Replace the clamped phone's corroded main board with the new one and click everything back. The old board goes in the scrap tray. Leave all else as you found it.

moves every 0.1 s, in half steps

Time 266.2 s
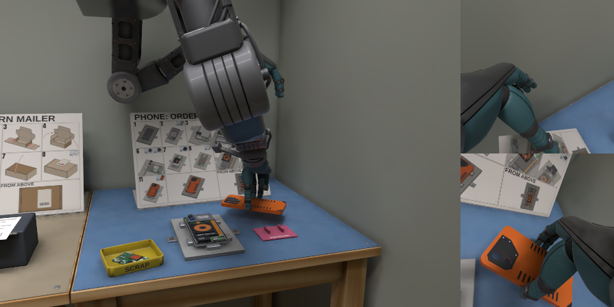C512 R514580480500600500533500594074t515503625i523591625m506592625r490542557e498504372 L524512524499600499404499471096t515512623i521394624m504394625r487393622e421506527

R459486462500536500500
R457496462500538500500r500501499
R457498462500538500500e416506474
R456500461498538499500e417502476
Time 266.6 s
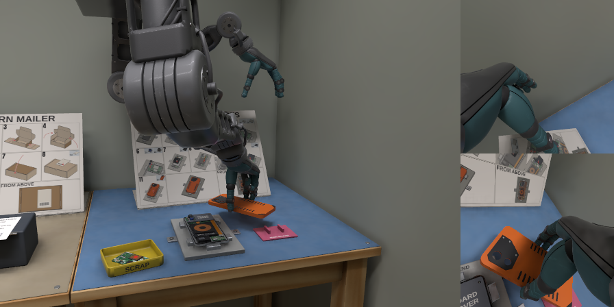C512 R506579472500600501557500582074t515503625i523591625m506592625r490543556e481507365 L523512524499600499404499471096t515512623i521394624m504394625r487393622e421506527

R456500459498538499500e418498481
R456500461500538500500
R458500460500538500500
R458502460498538499500
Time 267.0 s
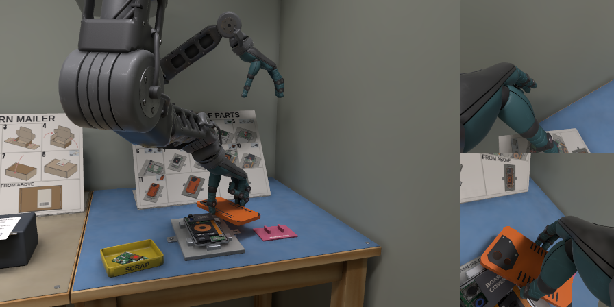C512 R497579463499600500577500563074t515503625i523591625m506592625r490543556e464506361 L524512524499600499404499471096t515512623i521394624m504394625r487393622e421506527

R457500462499538497500
R456500461499538497500
R456502459500538500500
R458504460500536500500
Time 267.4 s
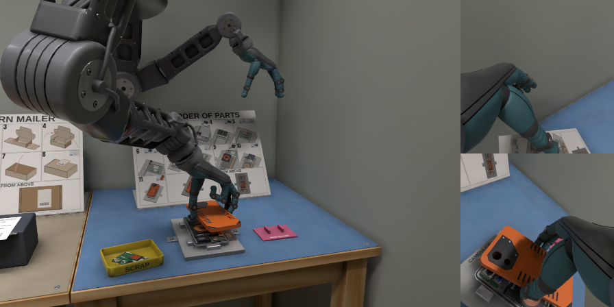C512 R488579455500600501592500540074t515503625i523591625m506592625r490543556e449502360 L523512524499600499404499471096t515512623i521394624m504394625r487393622e421506527

R468510469500530500500
R480518483498518499500
R494518494
hold
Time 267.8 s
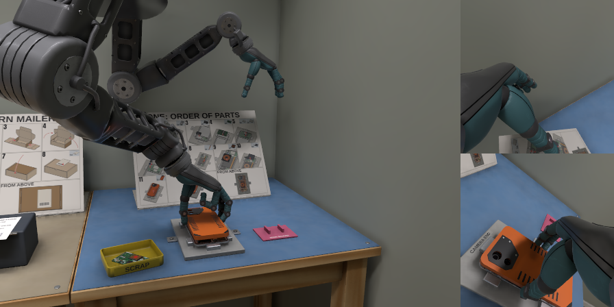C512 R485582452500600500596500529074t515503625i523591625m506592625r490543556e442500361 L524512524499600500404499470096t515512623i521394624m504394625r487393622e421506527

hold
hold
hold
R501502503500502500500
R501504503
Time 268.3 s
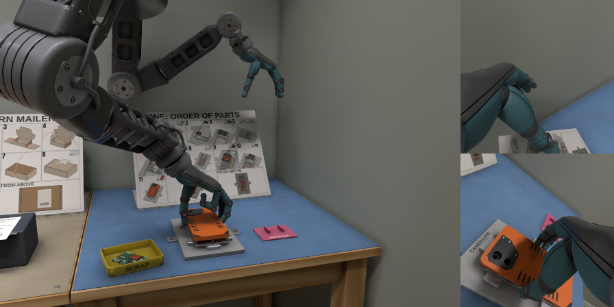C512 R485582452500600500596500529074t515503625i523591625m506592625r490543556e443500361 L524512524499600499404499471096t515512623i521394624m504394625r487393622e421506527

R501504503
R502506501
R500508500
R500508500
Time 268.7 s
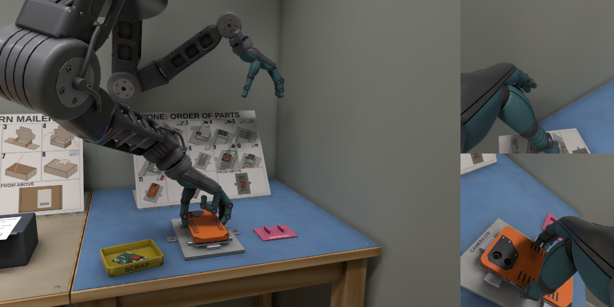C512 R485584452500600500596500529074t515503625i523591625m506592625r490543556e443500362 L524512524499600499404499470096t515512623i521394624m504394625r487393622e421506527

R500506500
R500506500
R500504500
hold
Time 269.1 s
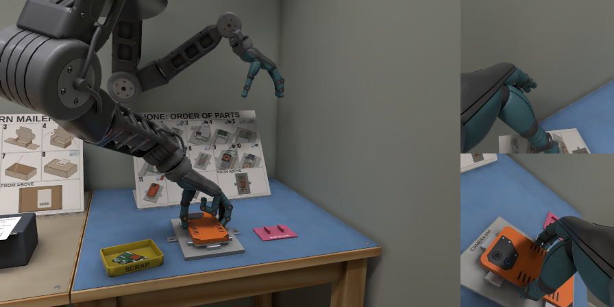C512 R485585452500600500596500529074t515503625i523591625m506592625r490543556e443500362 L524512524499600499404499470096t515512623i521394624m504394625r487393622e421506527

hold
Rt501509500i500495500m500496500
Rt499500500i500500501m500499500
Rt500498500i500502500m500502500
Rt500496500i500504500m500504500
Rt500494500i500506499m500507500r500499502
Rr500499505
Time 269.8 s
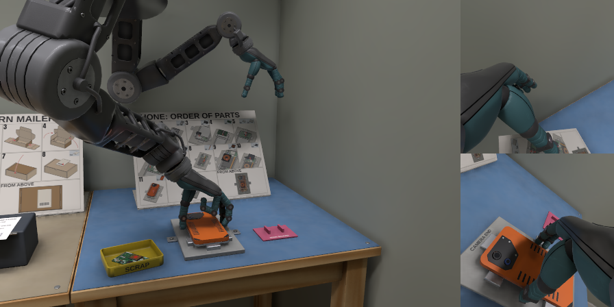C512 R485585452500600500596500529086t515496625i524597625m506598625r490542557e443500362 L524512524499600499404499470096t515512623i521394624m504394625r487393622e421506527

Ri500503500m500503500r500498506
Rr500498506
R500498500r500499505e508500496
R501492498
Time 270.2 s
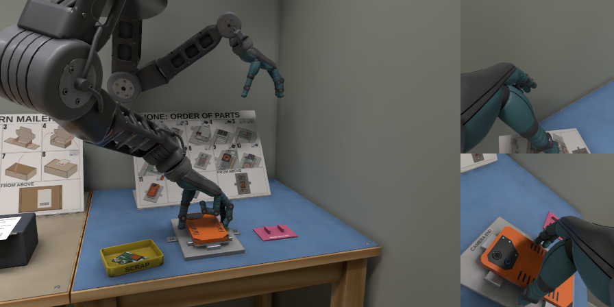C512 R485585452500600500596500529089t515494625i524599625m506599625r490540564e443500362 L523512524499600499404499470096t515512623i521394624m504394625r487393622e421506527

R502486494
R500486494r500500501
R500490494
R501494498
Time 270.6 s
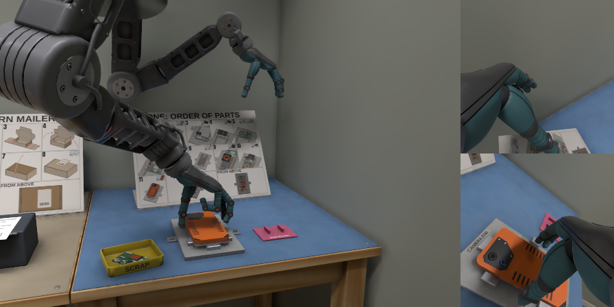C512 R485582451500600500596500529089t515494624i524599625m506599625r490540566e443500360 L524512524499600499404499470096t515512623i521394624m504394625r487393622e421505527

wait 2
Rt500502500i500499500m500498500
Rt501508502i500496501m500495501r500500499
Rt500503500i500498500m500498500r500501500
Rt500508501i500496501m500496500r500500498
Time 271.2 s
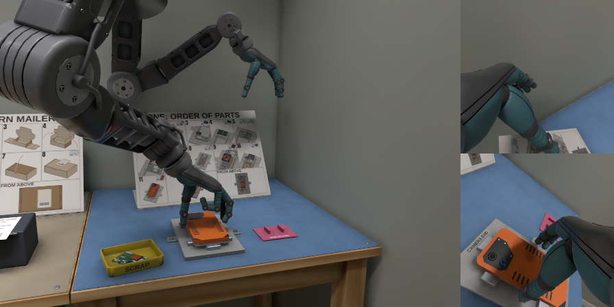C512 R485582451500600500596500529081t515499626i523596626m506596626r490540565e443500360 L524512524499600499404499470096t515512623i521394624m504394625r487393622e421505527

Rt500498500i500501500m500499500r500500501
Rt500506500i500497500m500496500r500500499
Rt500497499i500502499m500499500r500500501
Rt500504500i500499500m500497500r500500499
Rt500497499i500499500m500501500r500500501
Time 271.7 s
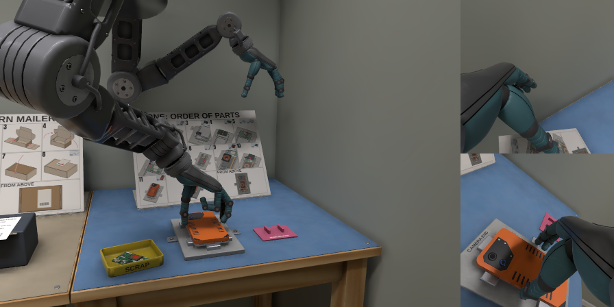C512 R485582451500600500596500529076t515502625i523595626m506592625r490540565e443500360 L524512524499600499404499470096t515512623i521394624m504394625r487393622e421505527

Rt500502500m500498500
Rt500498499m500501500
Rt500503500i500499500m500498500
Rt500501500i500498500
Rt500502500i500499500m500497500
Rt500508500i500496500m500494499r500500498
Rt500500499i500501500m500499500r500499500
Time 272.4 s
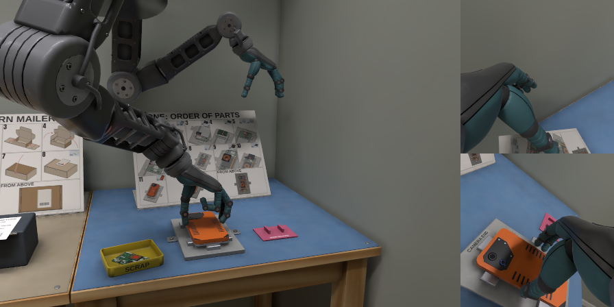C512 R485582451500600500596500529070t515505625i523591626m506589625r490540565e443500360 L524512524499600499404499470096t515512623i521394624m504394625r487393622e421505527

Rt500507500i500497500m500497500r500500499
Rt500495499i500500499m500504500r500500501
Rt500499500i500498499m501500500
Ri500498500r500500501
